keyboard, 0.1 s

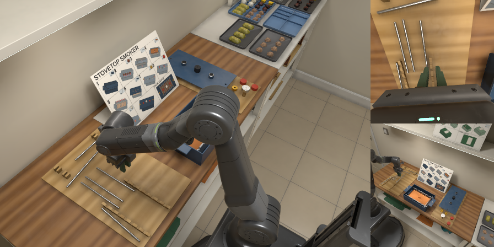R -153 927 596, 1 100 1, 54 -1 84, 17. Base. Camera 1036, 5 75 66, 100 -7 0

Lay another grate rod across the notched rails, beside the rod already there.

> a16 f5 s15
